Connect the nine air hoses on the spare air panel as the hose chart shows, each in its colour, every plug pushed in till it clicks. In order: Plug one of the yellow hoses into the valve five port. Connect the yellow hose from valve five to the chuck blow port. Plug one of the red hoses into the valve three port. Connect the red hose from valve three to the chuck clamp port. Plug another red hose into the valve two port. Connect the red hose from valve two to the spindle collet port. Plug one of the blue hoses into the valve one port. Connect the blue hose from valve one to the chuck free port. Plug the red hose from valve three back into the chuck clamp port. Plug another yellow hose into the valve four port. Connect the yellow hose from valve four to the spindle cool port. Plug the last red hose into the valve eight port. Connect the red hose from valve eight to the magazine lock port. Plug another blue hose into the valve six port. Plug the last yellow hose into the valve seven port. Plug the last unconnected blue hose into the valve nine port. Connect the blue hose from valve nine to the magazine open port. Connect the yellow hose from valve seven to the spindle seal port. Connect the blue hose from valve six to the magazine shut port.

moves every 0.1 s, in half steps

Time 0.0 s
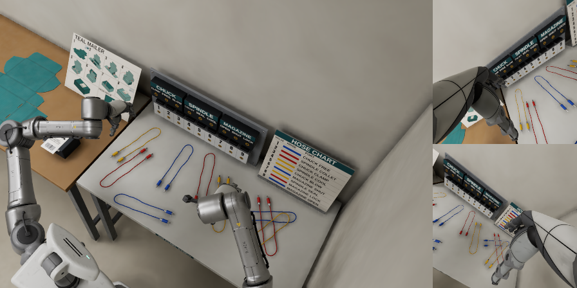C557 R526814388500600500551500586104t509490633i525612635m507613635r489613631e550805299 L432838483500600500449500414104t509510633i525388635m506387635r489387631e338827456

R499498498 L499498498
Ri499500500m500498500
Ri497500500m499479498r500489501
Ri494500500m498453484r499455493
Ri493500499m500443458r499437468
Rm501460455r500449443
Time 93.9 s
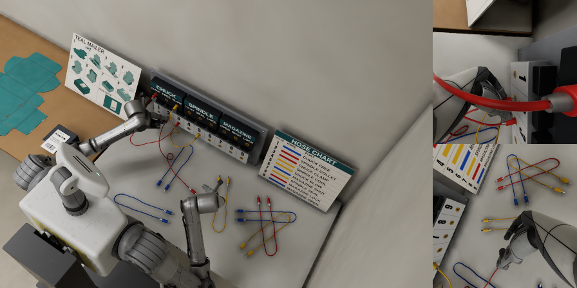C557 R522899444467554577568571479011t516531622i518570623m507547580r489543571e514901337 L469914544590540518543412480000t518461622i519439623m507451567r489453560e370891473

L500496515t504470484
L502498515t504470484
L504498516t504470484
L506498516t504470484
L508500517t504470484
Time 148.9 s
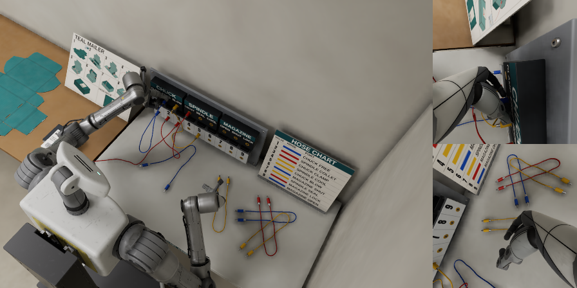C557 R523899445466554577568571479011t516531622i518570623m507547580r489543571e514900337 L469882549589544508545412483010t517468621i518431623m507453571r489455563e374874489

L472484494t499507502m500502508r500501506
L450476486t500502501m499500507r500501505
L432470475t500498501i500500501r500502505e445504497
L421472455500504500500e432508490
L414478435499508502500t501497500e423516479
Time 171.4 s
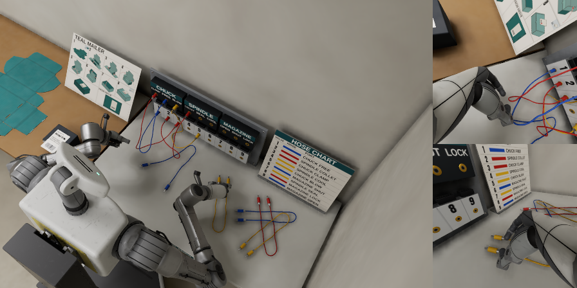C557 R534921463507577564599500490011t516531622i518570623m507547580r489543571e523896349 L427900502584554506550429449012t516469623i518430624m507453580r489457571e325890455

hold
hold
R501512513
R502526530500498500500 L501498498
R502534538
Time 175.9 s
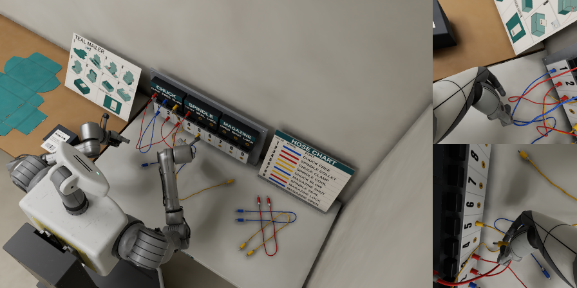C557 R489904506466536587540589479001t518538622i519561623m507548568r489546560e487901390 L427899503584554506549429450012t516469623i518430624m507453580r489457571e324890455

R476550564518512534500e493496509
R508544562510506517500e516486525
R526532555505502505500t501514495e520480534
R530522543t501514495e516480531
R521510522t501514495
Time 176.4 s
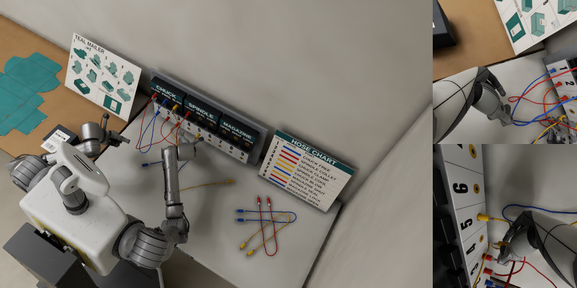C557 R488914522466522591524596485001t518538622i519561623m507548568r489546560e487898396 L427900503584554506549429450012t516469623i518430624m507453580r489457571e324890455

Rt501514495
Rt501512496i502488494
Rt500507498i501493497 L501498496
Rt500506498i501494497
Rt500506498
R502498499
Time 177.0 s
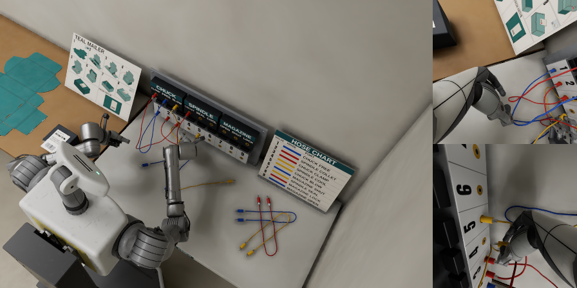C557 R489914523466523591524596485002t518537622i519562624m507548568r489546560e488898396 L427900503584554506549429450012t516469623i518430624m507453580r489457571e324890455

R504498499
hold
hold
hold
R503496503497504503500t501510496i502490495m500500501r500500501
R504494507495508505500t501514495i503486493
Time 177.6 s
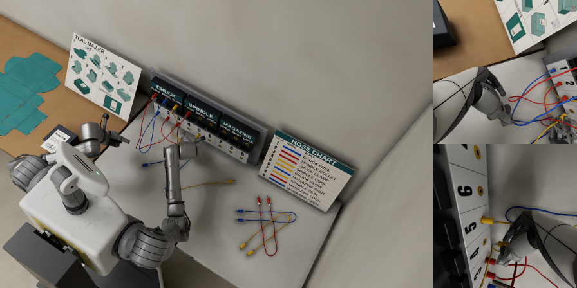C557 R490914524467523592523596484002t518538622i519562623m507548568r489546560e488897397 L427900502584554506549429450012t516469623i518430624m507453580r489457571e324890455

R505494512495508505500t501514495e504486522
R507494512495508503500t501514495m500500499e513484520
R509494511t501514495e514486518
R508496508498502501500t501514495r500500499
R508498508t501516494i501485492
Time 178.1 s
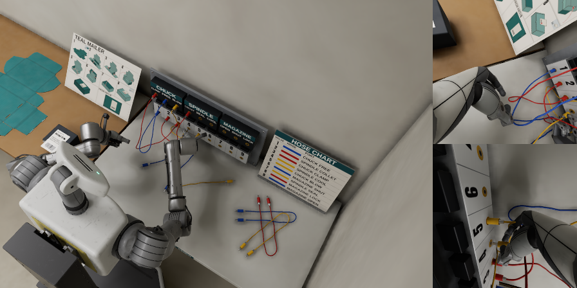C557 R492914527471526592520596479001t518538622i521561624m507548568r489546561e489894401 L427900502584554506549429450012t516469623i518430624m507453580r489457571e324890455

R506496508t501514495i501486493
R507498506t502517493i504483491
R507498506t502520492i504480489
Rt503523490i505478487
Rt503526488i506476484
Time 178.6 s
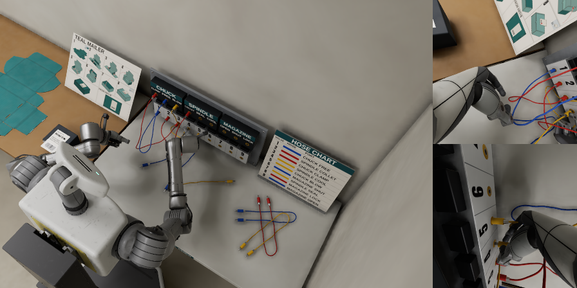C557 R493914529471526592520596479000t518538622i519561623m507548567r489546560e490893403 L427899502584554506549429449012t516469623i518430624m507453580r489457571e324890455

Rt503529486i506474482
Rt503530485i506473481
R504498501t504531485
R505498504t504531484
R507498506t504531484
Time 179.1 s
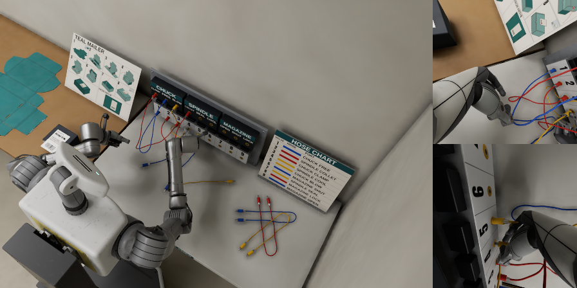C557 R493914529471526592520596479000t518538622i519560623m507548567r489546560e490893403 L427900502584554506549429449012t516469623i518430624m507453580r489457571e324890455

R510498509t504531484
R509498511t504531485
R511498511t504531485
R513498514t504531485
R514500516t504531484
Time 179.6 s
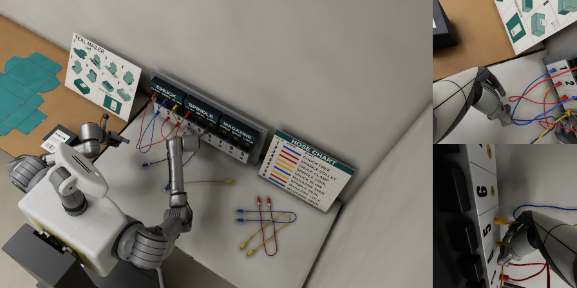C557 R494913531471526592519596479000t518538622i519560623m507548567r489546560e490892405 L427899502584554506549429449012t516469623i518430624m507453580r489457571e325890455

R514500518t504531484
R511498513t504531485
R512498516t504531485
Rt504531485
R512498516t504531485
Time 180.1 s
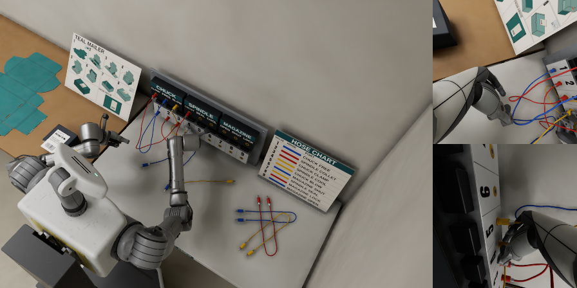C557 R495914532472526592519596479000t518538622i519560622m507548567r489546560e490891406 L427899502584554506549429449012t516469623i518430624m507453580r489457571e325890455

Rt504531485
Rt504531485
Rt504530486i506474482
R508498510t502523490i504481488m500500503r500499503
R507498506t500507497i501497497m500499506r500499506
R505498505t499495500i499509501m500500508r500496508
Rt499494501i498511502m500499505r500498508
Rt499493501i498511502m500500502
